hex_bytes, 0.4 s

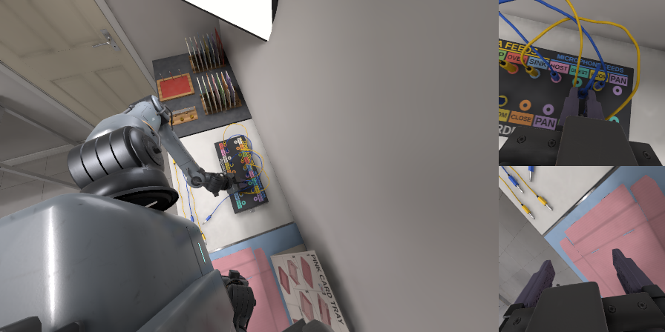R -85 766 -159, -27 96 5, 95 28 -17, 94. L -32 869 250, 57 79 22, 35 0 -94, 15. Head 64 68. Camera 993, 0 93 37, 100 0 0

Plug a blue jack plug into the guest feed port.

8008018008008008000008EB7A18F27DC7FD835FE9800800
